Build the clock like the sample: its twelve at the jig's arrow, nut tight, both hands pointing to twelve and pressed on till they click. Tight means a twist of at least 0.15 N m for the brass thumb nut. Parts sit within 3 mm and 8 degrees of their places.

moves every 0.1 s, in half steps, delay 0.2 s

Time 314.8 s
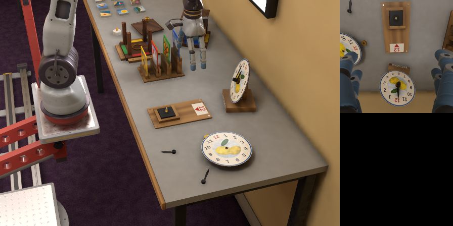C539 R523721604500600500469500595126t518426647i518574647m482574647r482426647e435622596

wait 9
R500500500500502500500
R501498494503508501500t500504500i500496500m500496500r500504500
R503496486504516502500t500507500i500493500m500493500r500507500
R507492474506532501500t500510500i500490500m500490500r500510500
R509490463510548501500t500510500i500490500m500490500r500510500
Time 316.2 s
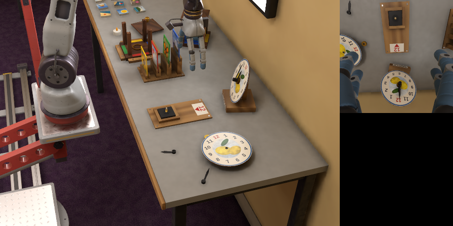C539 R523720603499600502475498597123t518430647i518569647m482569647r482431647e435623596

R510486450514564500500t500508500i500490500m500490500r500510500
R512484439518578498500t500506500i500490500m500490500r500510500
R514480431520592494500t500505500i500489500m500489500r500511500
R513478425521600491500t500506500i500489500m500489500r500511500
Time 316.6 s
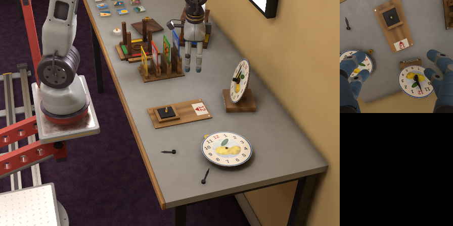C539 R525718593503599511520488597099t518442647i518557647m482557647r482443647e435622592

R514478424520604487500t500507500i500489498m500489498r500511498
R514478424517604482500t500508499i500489493m500489493r500511493
R514478424513604480500t500508500i500489489m500489489r500511489
R514478426507602478500t500508497i500490487m500490487r500510487
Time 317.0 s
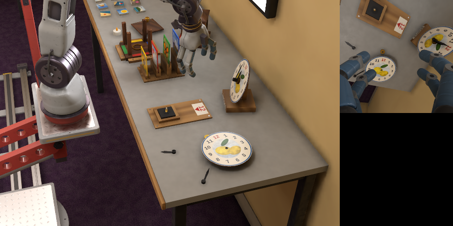C539 R529713577523596516578471555076t518450647i518542645m482542645r482458645e428621589

R512480432503596479500t500509493i500491490m500491490r500509490
R512482439501588480500t500509490i500490494m500490494r500510494
R511484452498574482500t500509488i500490498m500490498r500510498
R509488463496558486500t500509490i500490499m500490499r500510499
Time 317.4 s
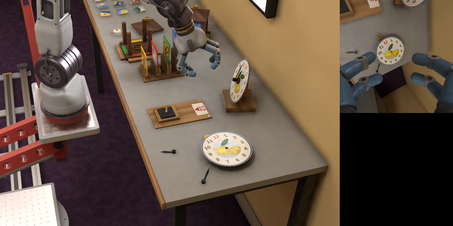C539 R532708562543590496590457492052t518462640i518529631m482529631r482471631e420620591

R507490474496540491500t500509495i500490500m500490500r500510500
R506496484498526494500t500507498i500495500m500495500r500505500
R502498492t500506500i500495500m500495500r500505500
R501500497t500505500i500496500m500496500r500504500
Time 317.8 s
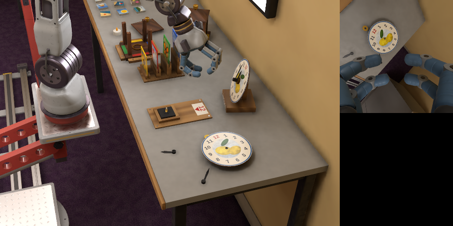C539 R534706555546587480579450465029t518473631i518518631m482518631r482482631e419620591

Rt500507500
Rt500506500
Rt500506500
Rt500505500
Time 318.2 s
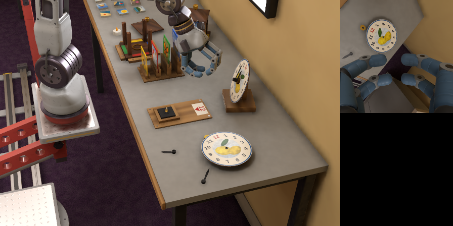C539 R534706555546587480579450464018t518481631i518515631m482515631r482485631e419620591

R500504500t500502498i500495498m500495498r500505498
R500512500t500501500i500500501m500500501r500499500e501512502
R501522502t500501500i500501500m500501500r500499500e502524503
R503532501e502534503
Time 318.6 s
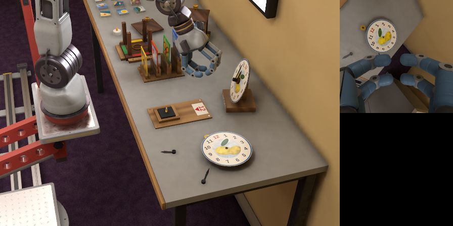C539 R534707555546587480579450464012t518485630i518512630m482512630r482488630e419621591

R500540500e503538505
R500548500e505542504
R500552500500502500500e505542504
R500550500e504542502
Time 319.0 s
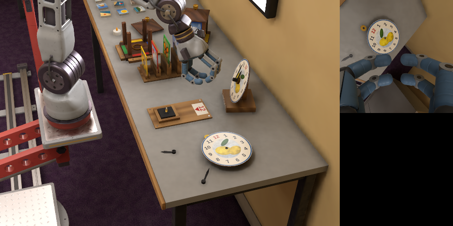C539 R534716555546587480579450464013t518486631i518514630m482514630r482486630e420628592

R500544500e502542503
R499540498e499542503
R500542500e499542503
R498542501e499542503
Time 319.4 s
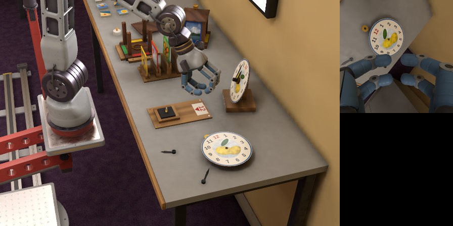C539 R534725555546587479579450464013t518486631i518514630m482514630r482486630e420635593

R498540501e499542503
R500542500e499542503
R500542500e501542502
R499542498e500542500
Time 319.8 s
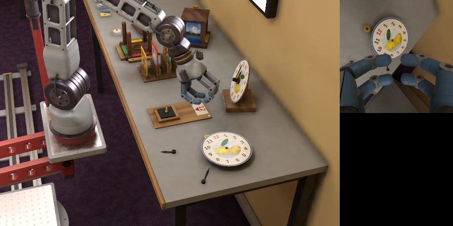C539 R534735555546587479579450464013t518486631i518514630m482514630r482486630e420646593

R497540499e498542501
R500544500e500542500
R500540500e500542500
R500542500e500542500
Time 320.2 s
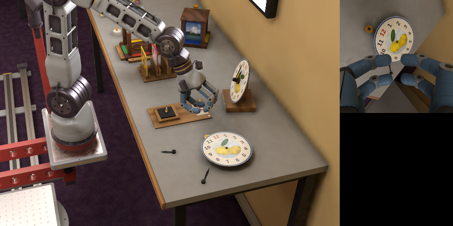C539 R534744555546587479579450464013t518486631i518514630m482514630r482486630e420655593

R498538501e497542499
R500540500e499542498
R500540500e499542498
R500544500e499542498
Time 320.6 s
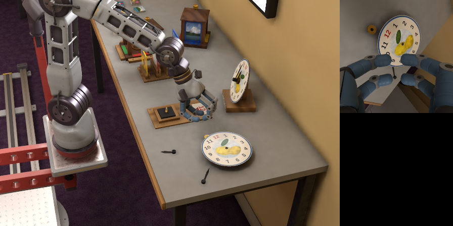C539 R534752555546587479579450464013t518486631i518514630m482514630r482486630e420664593

R498542501e498542497
R500540500e498542497
R500538500e498542497
R500540500e498542497
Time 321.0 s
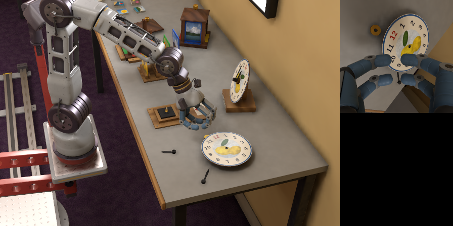C539 R534761555546587479579450464013t518486631i518514630m482514630r482486630e420673593

R500538500e498542497
R502532499e497542495
R500524500e496534498
R500514500e499520498
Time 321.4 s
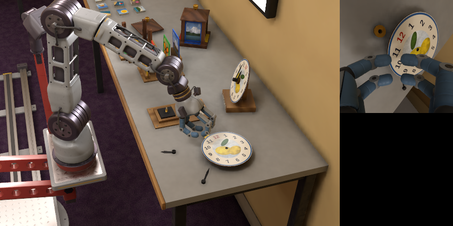C539 R534769555546587479579450464013t518486631i518514630m482514630r482486630e419682592

hold
hold
hold
hold
Ri500492502m500492502
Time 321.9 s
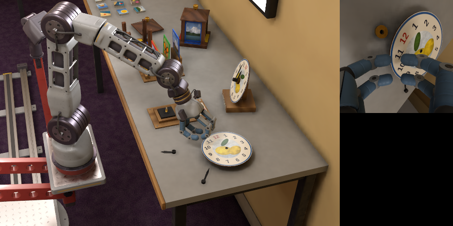C539 R534771555545587479579450464013t518486631i518514630m482514630r482486630e419685592

Ri500487491m500487491
Ri500487491m500487491
Ri500487490m500487490
Ri500489489m500489489
Ri500489489m500489489
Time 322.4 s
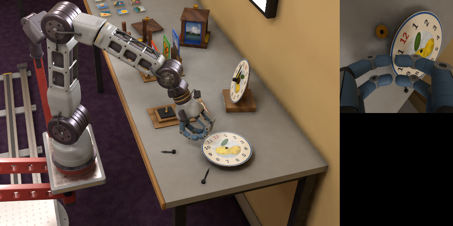C539 R534771555545587479579450464000t518486631i518502623m482502623r482486630e419685592

Ri500490489m500490489
Ri500492489m500492489
Ri500492489m500492489
Ri500493491m500493491
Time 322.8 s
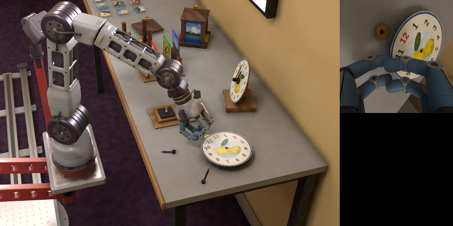C539 R534771555545587479579450464000t518486631i518489611m482489611r482485630e419685592

Ri500493492m500493492
Ri500495494
hold
R500506500
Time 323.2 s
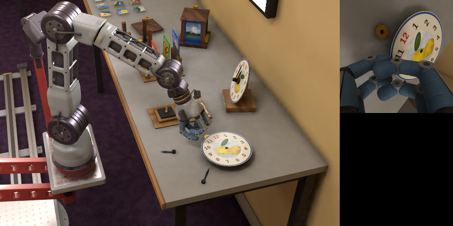C539 R534771555545587479579450464000t518486631i518481600m482481600r482485630e419685592

R500514500500498500500m500499499
R502524499
R502532499
R503534498
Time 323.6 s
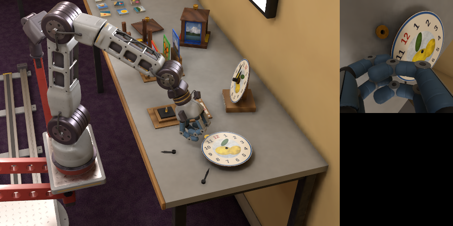C539 R534773555546587479579450464000t518486631i518479597m482479598r482485630e420685591

R506530498
R511520495
R516512492
R522504490
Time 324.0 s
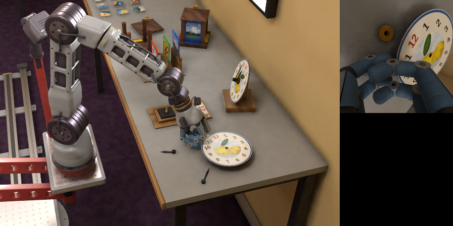C539 R535779554546587479579450464000t518486631i518479597m482478597r482485630e423685591

R524500489
R524498489
R524500489
R519500492
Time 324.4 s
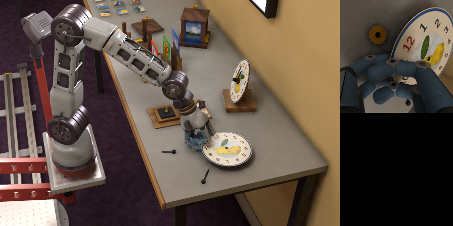C539 R539780552546587480579450464000t518486631i518479597m482478597r482485630e429686589

R511500495
R506496498
R503496501
R500496500
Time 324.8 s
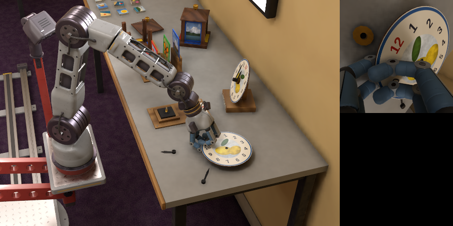C539 R543780551546587480579450464000t518486631i518479597m482478597r482485630e431687588

hold
hold
hold
Ri500500507m500501507
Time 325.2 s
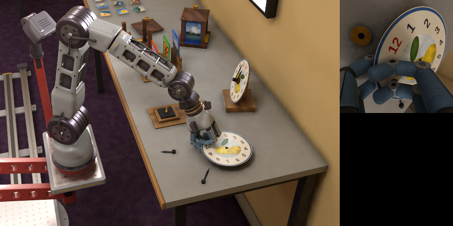C539 R543779551546587480579450464000t518486631i518479597m482478597r482485630e431686588

hold
Ri500501507m500501507
Ri500501504m500500504
hold
hold
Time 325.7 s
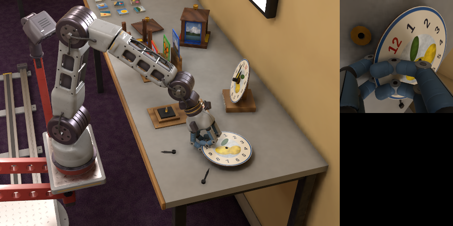C539 R543779551546587480579450464000t518486631i518479604m482479604r482485630e431686588

Rm500500502
Rm500501503
hold
Rm500501503
